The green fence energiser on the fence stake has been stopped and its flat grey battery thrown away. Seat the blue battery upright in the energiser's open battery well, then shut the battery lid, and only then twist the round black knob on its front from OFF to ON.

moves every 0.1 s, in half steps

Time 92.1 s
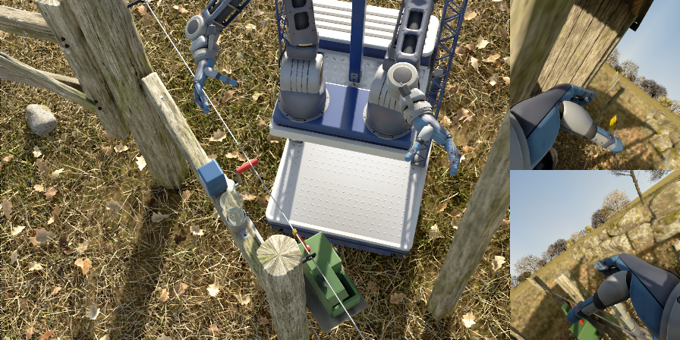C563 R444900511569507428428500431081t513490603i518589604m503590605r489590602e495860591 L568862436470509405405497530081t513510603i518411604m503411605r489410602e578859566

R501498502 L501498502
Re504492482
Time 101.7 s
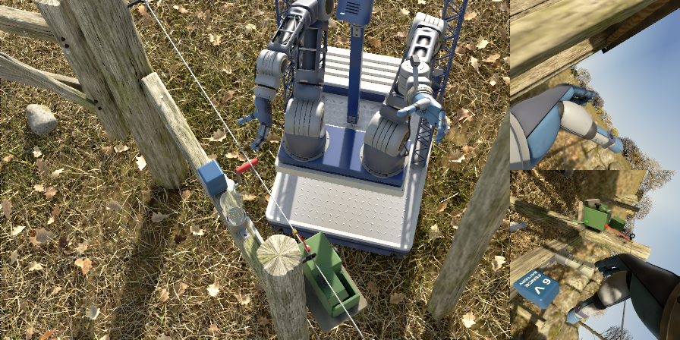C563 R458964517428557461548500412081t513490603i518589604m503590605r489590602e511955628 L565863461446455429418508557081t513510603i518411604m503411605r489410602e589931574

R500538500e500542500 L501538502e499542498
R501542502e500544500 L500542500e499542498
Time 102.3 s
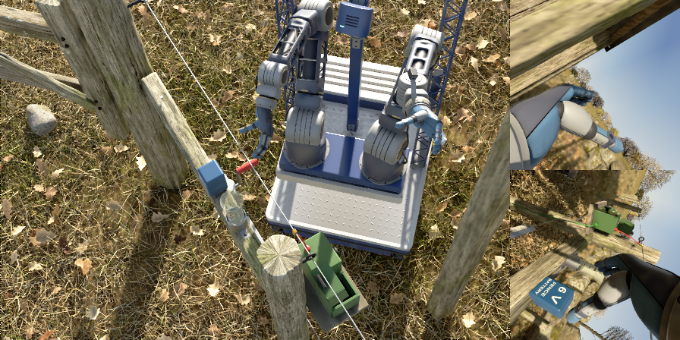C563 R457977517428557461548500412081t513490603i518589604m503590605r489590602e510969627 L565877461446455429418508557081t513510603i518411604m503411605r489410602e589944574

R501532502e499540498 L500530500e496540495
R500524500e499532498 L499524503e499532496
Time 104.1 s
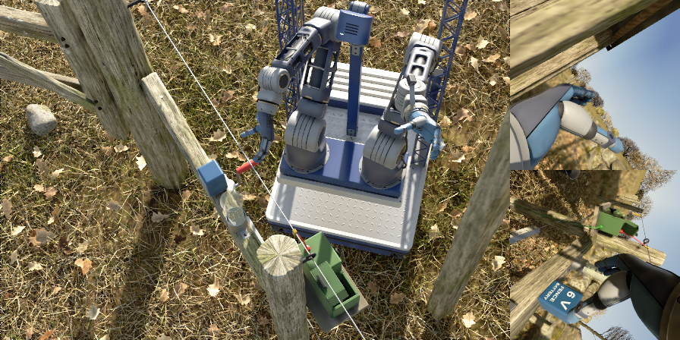C563 R457983517428557461548500412081t513490603i518589604m503590605r489590602e522973621 L565882461446455429418508557081t513510603i518411604m503411605r489410602e588951574

R500500500e547486465
R487504494e516482475
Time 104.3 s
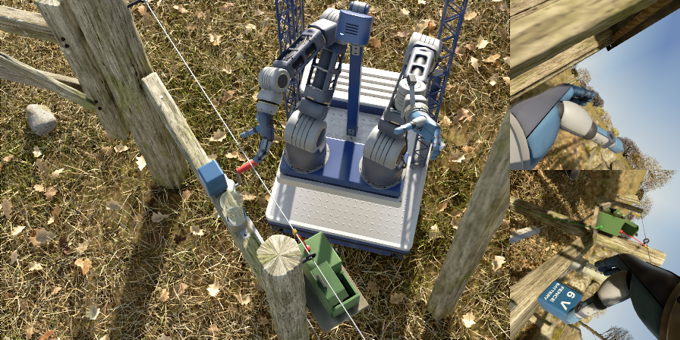C563 R457983517428557461548500412081t513490603i518589604m503590605r489590602e528971618 L565882461446455429418508557081t513510603i518411604m503411605r489410602e588951574

R471510485498498501500e480478486
R450518476499496503500
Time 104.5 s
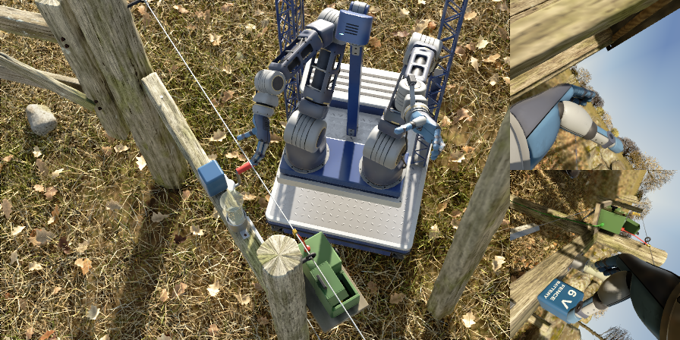C563 R453985514428557460549500413081t513490603i518589604m503590605r489590602e526969616 L565882461446455429418508557081t513510603i518411604m503411605r489410602e588951574

R434526467499496503500
R431528464497496503500
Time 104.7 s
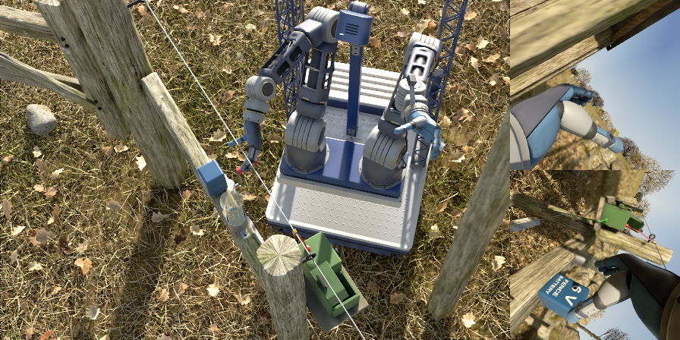C563 R446988511428556459550500413081t513490603i518589604m503590605r489590602e518965615 L565882461446455429418508557081t513510603i518411604m503411605r489410602e588951574

R433526465497496503500
R444522470e435474480
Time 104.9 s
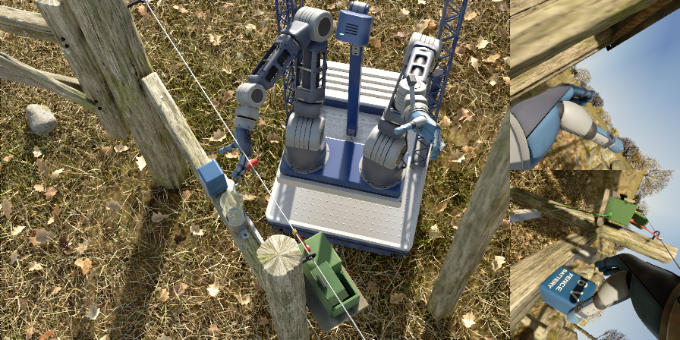C563 R439990507429555457551500414081t513490603i518589604m503590605r489590602e508962613 L565882461446455429419508557081t513510603i518411604m503411605r489410602e588951574

R455518476499498503500e454476475
R463514482500500504500e468480478
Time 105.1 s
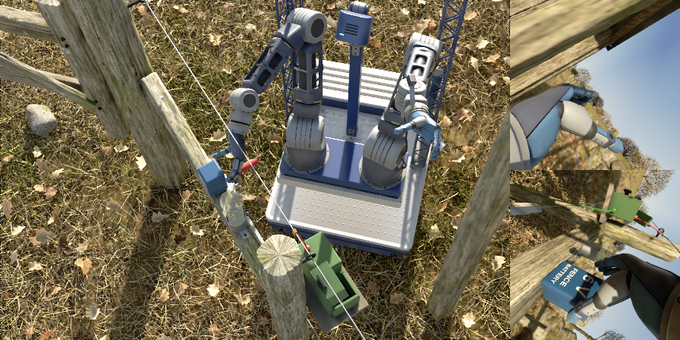C563 R434992504428554456552500415081t513490603i518589604m503590605r489590602e503959611 L565882461446455429419508557081t513510603i518411604m503411605r489410602e588952574

R470510483e473484480
R483506489499500503500e484490487
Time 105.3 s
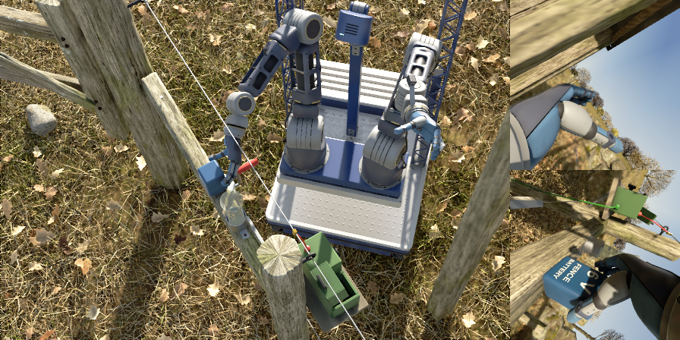C563 R431993502428554457552500414081t513490603i518589604m503590605r489590602e500957608 L565882461446455429418508557081t513510603i518411604m503411605r489410602e588951574

hold
hold
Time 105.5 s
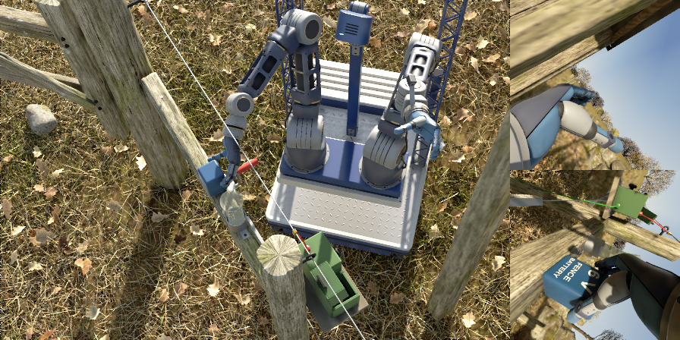C563 R431994502427553456552500414081t513490603i518589604m503590605r489590602e499956608 L565882461446455429418508557081t513510603i518411604m503411605r489410602e588951574

R501498502 L501500502
Rt500504501i500496501m500495500r500495500
Ri500495501
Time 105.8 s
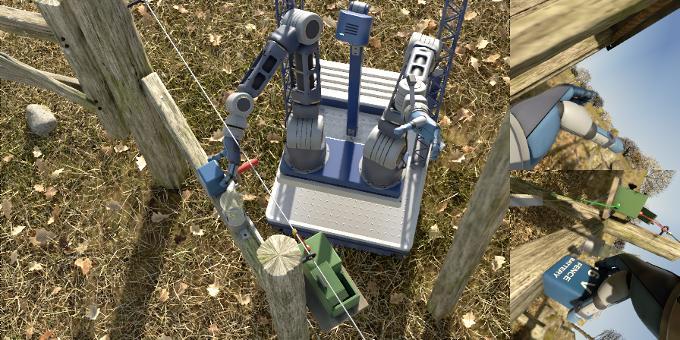C563 R431993502427553456552500414081t513491604i518588605m503588605r489589602e499957608 L565883461446455429418508557081t513510603i518411604m503411605r489410602e588951574

Ri500494501m500495500r500495500
Rt500506500i500495500m500495500r500495500
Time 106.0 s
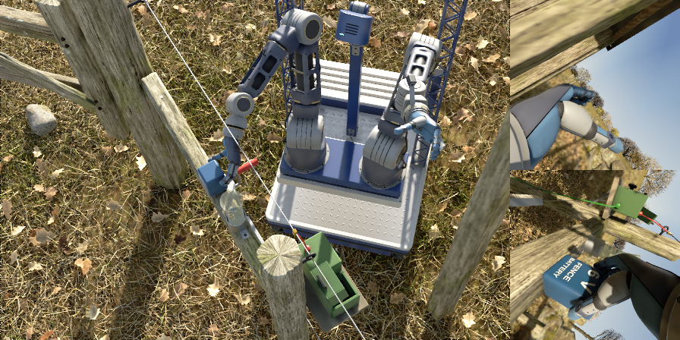C563 R431993502427553456552500414078t513493604i518584605m503585605r490585602e499957608 L565883461446455429418508557081t513510603i518411604m503411605r489410602e588951574

Rt500506500i500495500m500495500r500495500
Rt500505500i500496500m500495500r500495500
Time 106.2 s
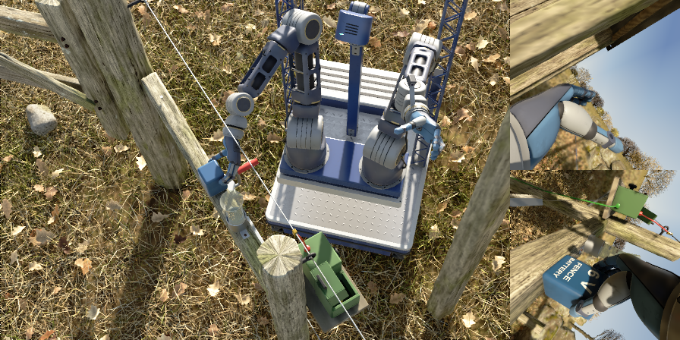C563 R431993502427553456552500414070t513498604i518580605m503581605r490581602e499957608 L565883461446455429418508557081t513510603i518411604m503411605r489410602e588951574

Rt500505500i500496500m500495500r500495500
Rt500506500i500496500m500495500r500495500
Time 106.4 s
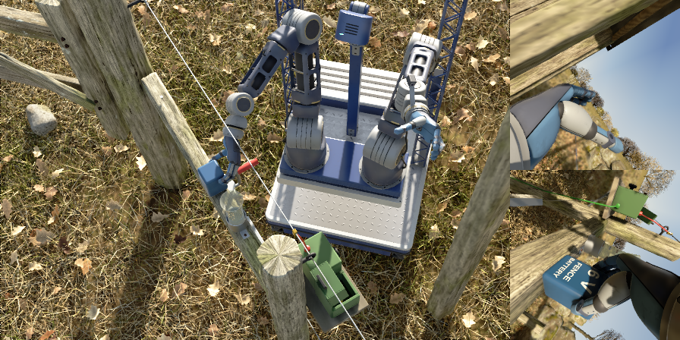C563 R431993502427553456552500414066t513500604i518578605m503579605r490578602e499957608 L565883461446455429418508557081t513510603i518411604m503411605r489410602e588951574

Ri500496500m500495500r500495500
Rt500502500i501500500m500499500r500495500
Rt500518500i500491501m500496500r500498500
Rt502537495i499480499m500490499r500496500
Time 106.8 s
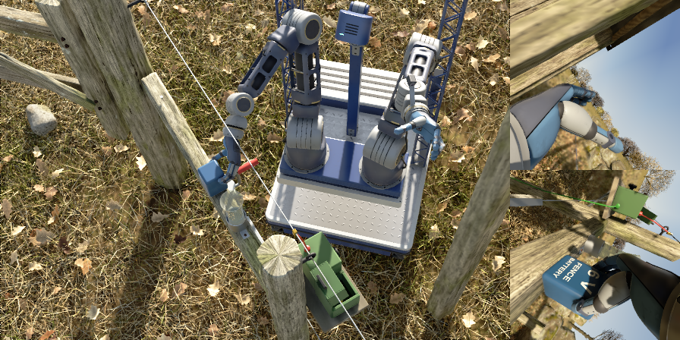C563 R431993502427553456552500414062t513502604i518576606m503577605r490576602e499957608 L565883461446455429418508557081t513510603i518411604m503411605r489410602e588951574

R501498502t504550486i499472496m500485498r500493500
R503484503499500498500i499472496
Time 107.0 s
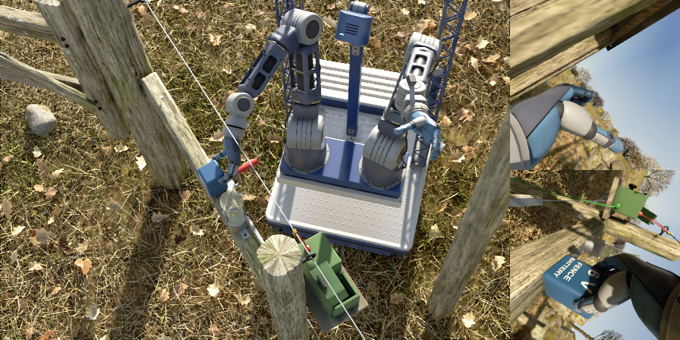C563 R431993502427553456552500414060t513504605i518576606m503576605r489576602e499957608 L565883461446455429418508557081t513510603i518411604m503411605r489410602e588951574

R510468503499498498500t504549485i499471495m500484497r500492500
R532456501502492495500t502548485
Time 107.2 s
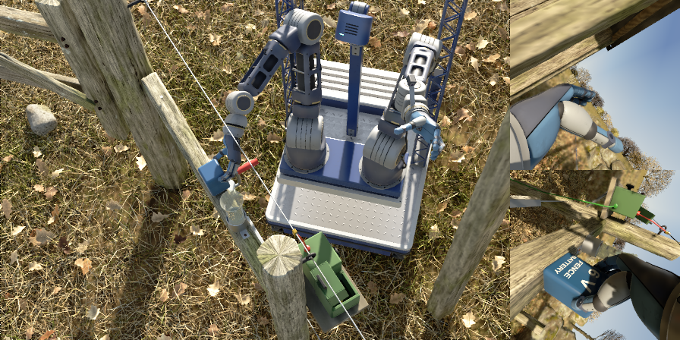C563 R432991502428554456552500415059t517505605i517577605m503576605r489576602e501956607 L565883461446455429418508557081t513510603i518411604m503411605r489410602e588951574

R559454497507484489500i500469495
R580452491511480483500
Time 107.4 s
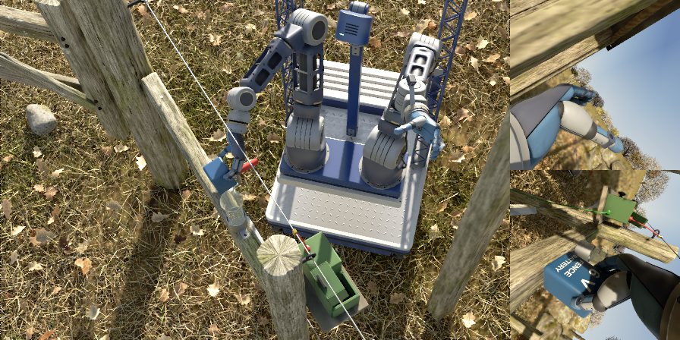C563 R438986502433558453557500418059t517505605i517577605m503576605r489575602e504956607 L565882461446455429418508557081t513510603i518411604m503411605r489410602e588951574

R590454483512476481500t497547485i500469496r501492500
R595456473516476479500e510486477
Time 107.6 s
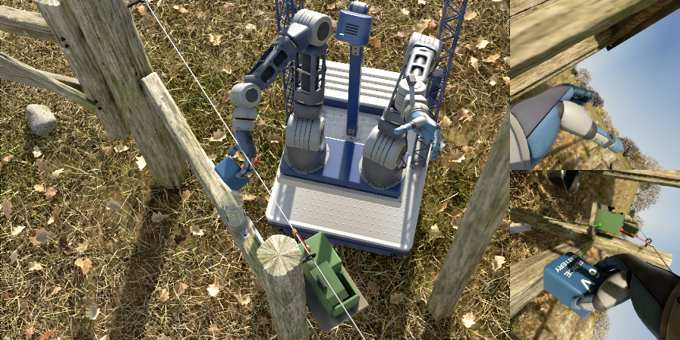C563 R448982500441565451564499423059t517505605i517577605m503576605r489575602e507955605 L565882461446455429418508557081t513510603i518411604m503411605r489410602e588951574

R593458463518478480500e504480464
R589460454518480485500e498474456
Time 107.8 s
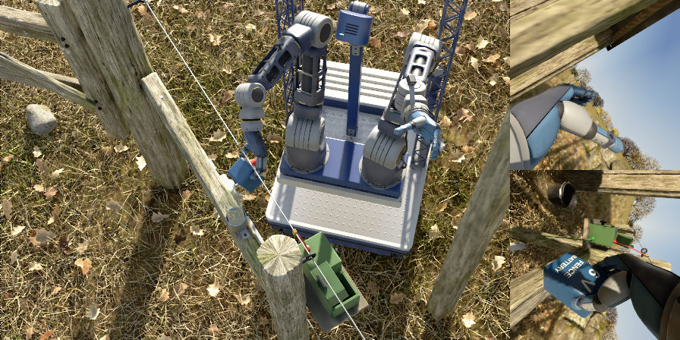C563 R458978496450572452570500428059t516505605i517577605m503576605r489575602e507953602 L565883461446455429418508557081t513510603i518411604m503411605r489410602e588951574

R589462447518482487500
R587464442519484488500t497548485m501484498r501493500
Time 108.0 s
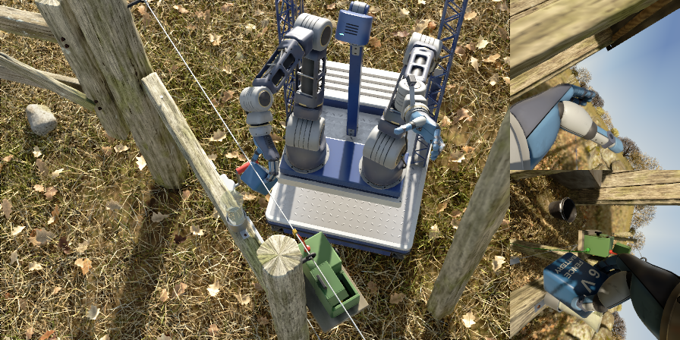C563 R468975491457578454574501433059t516504605i517577605m503576605r489575602e507950596 L565882461446455429418508557081t513510603i518411604m503411605r489410602e588951574

R584464439518486491500
R582466435517490494500
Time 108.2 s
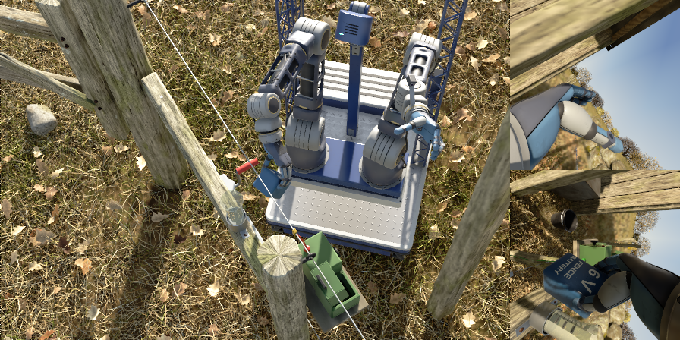C563 R477971484462582458578504437059t514505605i518577605m503577605r490576602e506947590 L565883461446455429418508557081t513510603i518411604m503411605r489410602e588951574

R582466435515494494500
R582468435514496497500
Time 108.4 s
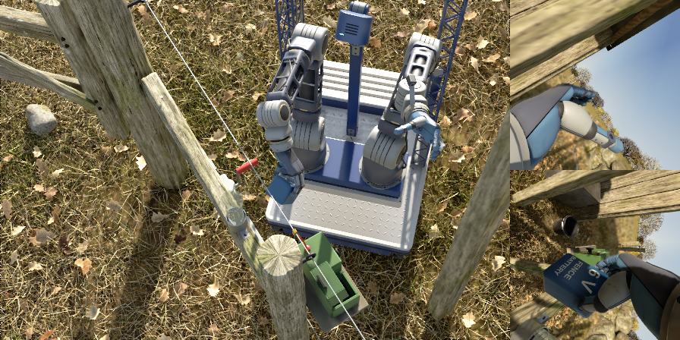C563 R486968477465586462579506439060t513505605i518577605m504577605r490577602e505944583 L565883461446455429418508557081t513510603i518411604m503411605r489410602e588951574

R582470435511498500500
R582474435509502501500
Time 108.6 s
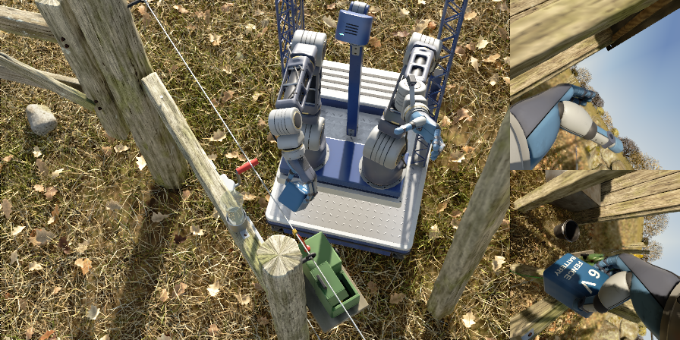C563 R495966470465587466580509440060t513505605i518577605m504577605r490577602e504942575 L565883461446455429418508557081t513510603i518411604m503411605r489410602e588951574

R584476434505504502500
R583480432502506506500
